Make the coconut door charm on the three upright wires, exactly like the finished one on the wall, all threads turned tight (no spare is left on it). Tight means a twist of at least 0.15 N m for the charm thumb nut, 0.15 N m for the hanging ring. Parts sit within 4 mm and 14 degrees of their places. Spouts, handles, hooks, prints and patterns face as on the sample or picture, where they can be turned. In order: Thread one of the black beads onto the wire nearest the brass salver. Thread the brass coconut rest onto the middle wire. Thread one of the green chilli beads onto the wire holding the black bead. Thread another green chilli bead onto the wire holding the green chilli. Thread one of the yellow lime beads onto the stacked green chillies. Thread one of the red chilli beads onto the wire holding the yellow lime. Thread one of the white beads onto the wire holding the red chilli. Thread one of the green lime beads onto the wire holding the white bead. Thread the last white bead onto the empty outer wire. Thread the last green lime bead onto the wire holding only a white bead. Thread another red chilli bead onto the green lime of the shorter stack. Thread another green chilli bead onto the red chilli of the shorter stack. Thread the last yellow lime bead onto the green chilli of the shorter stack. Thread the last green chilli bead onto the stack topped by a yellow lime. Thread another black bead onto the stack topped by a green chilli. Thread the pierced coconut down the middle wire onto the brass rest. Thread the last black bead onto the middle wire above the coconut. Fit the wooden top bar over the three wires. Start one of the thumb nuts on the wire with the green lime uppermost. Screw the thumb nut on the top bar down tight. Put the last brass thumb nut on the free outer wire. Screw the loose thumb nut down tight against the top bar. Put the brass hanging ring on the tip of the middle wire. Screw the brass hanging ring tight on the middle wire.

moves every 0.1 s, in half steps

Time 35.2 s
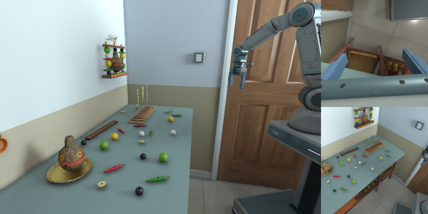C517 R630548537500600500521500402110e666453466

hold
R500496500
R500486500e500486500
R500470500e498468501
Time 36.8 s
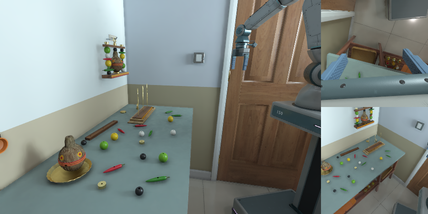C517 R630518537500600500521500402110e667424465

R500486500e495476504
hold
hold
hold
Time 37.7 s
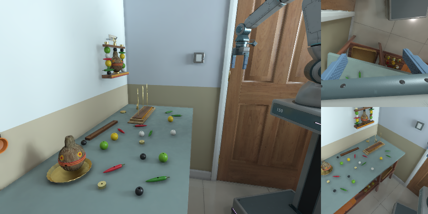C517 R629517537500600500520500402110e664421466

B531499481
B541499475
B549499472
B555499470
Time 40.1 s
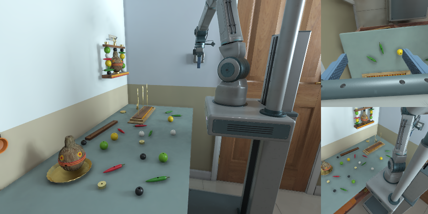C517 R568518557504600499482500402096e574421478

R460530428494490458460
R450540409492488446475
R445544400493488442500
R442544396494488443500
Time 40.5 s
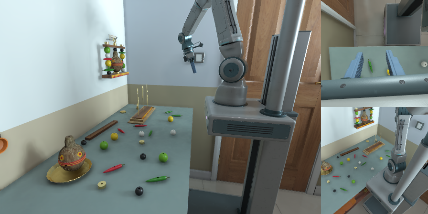C517 R558526539539592496490500400044e565422474

R441544394495488447500
R441544394497488449500
R441546394499488454500
R439546395499488461500
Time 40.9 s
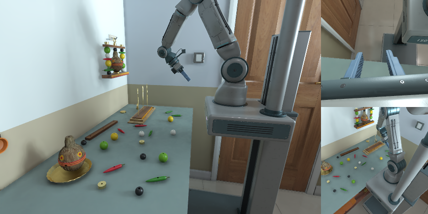C517 R546535516571571500500501400044e545429471

R441546394500486465500
R441546392501486468500
R439546393501488477500e420558442
R439546393501488483500
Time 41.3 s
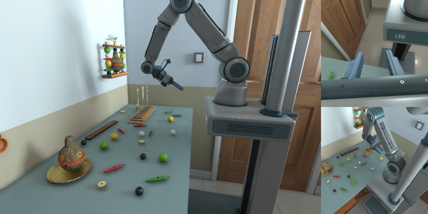C517 R533545494585553509510501401044e525442461

R439548393501488489500
R438550391500488494500
R438552391499486498500
R439554393499486502500
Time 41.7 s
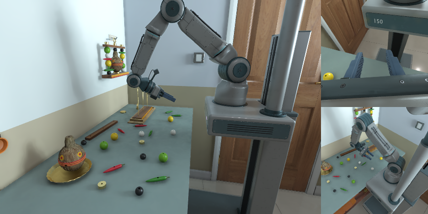C517 R519556470586547518521501402044e514453448

R439558393498488507500
R439562395497488509500
R440566397495486512500
R441570399494486514500
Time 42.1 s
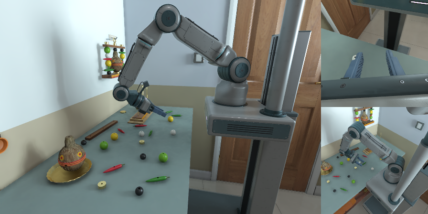C517 R506569447581552526530500405044e508465436

R441574401493486517500
R442578403493486519500
R443582406492486521500
R447580414490488522500
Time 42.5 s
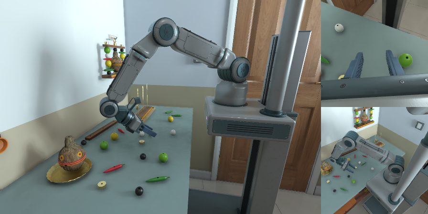C517 R494585426571562532540500409044e505479424

R457564433491490519500
R470544457494492514500
R484522480
R493506496497500503500
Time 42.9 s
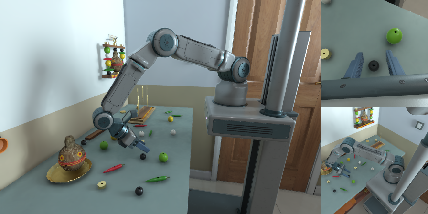C517 R488596415563570533546501411044e504487419

hold
hold
R500500500
hold
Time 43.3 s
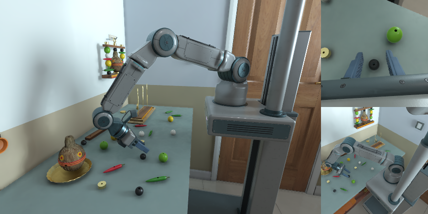C517 R488596416563571532545500411044e504487419

R498510501
R493532504
R491548505
R493550504502500499500
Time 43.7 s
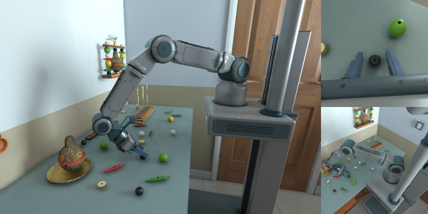C517 R486603416563571532545500411044e502493419

R499536502
R500518500
hold
hold
hold
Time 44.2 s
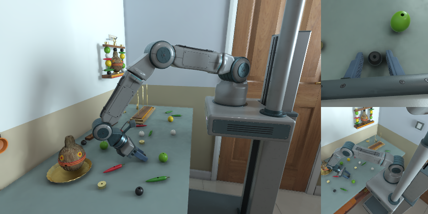C517 R486606416563570532545501411044e502498419

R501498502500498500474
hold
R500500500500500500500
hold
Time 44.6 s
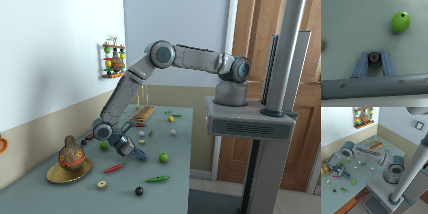C517 R486606416563570533546501411025e502497419

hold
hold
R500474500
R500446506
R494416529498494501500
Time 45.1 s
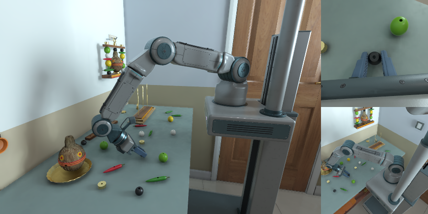C517 R486601417563570533546501411025e503492419

R487400556500488500500
R481392577500484500500e523410527
R480394587502482499500
R479394592501482498500
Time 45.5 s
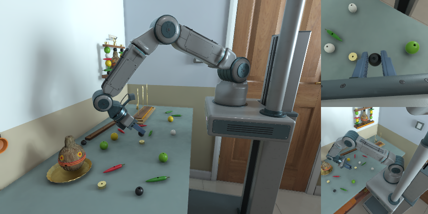C517 R483579431559571539555500417024e507474425

R478398594501482498500
R475402599500480500500
R475408604500480500500
R474414610502480499500
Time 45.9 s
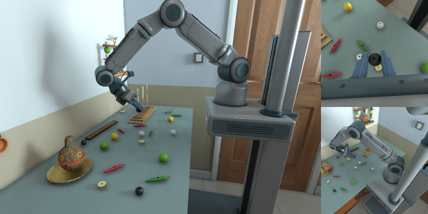C517 R478558452553571547566500425024e513459435

R474422614502480499500
R470432617500480500500
R470440622500482500500
R469448626502482499500
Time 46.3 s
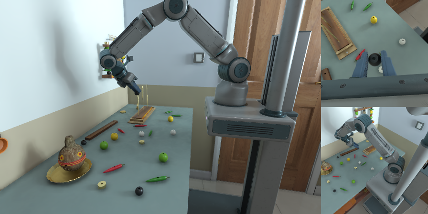C517 R472544474547571553575500434024e517451445

R470456630502480499500
R469466633500480500500
R469476634500480500500
R466490631501480502500
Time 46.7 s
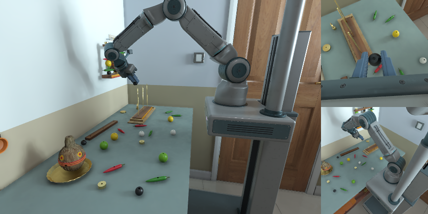C517 R465535506538571560585499447024e517449456

R470502622501482502500
R477508597502486501500
R484510565502490499500
R490508530500494500500
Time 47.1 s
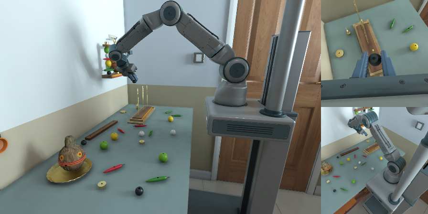C517 R460536528532570564590499456024e515453465

R496504507
hold
hold
hold
R502518501
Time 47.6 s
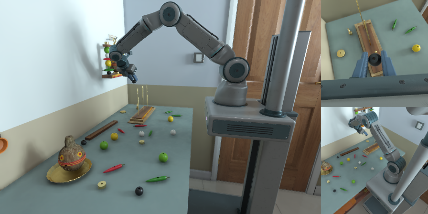C517 R459536529531570564590500457024e515453466

R502534501
R501542502
R498536501
R500522500
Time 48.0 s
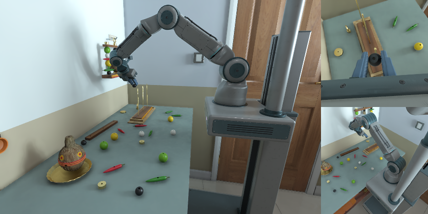C517 R460544529531570564590499457024e512457466

hold
hold
hold
R510502518
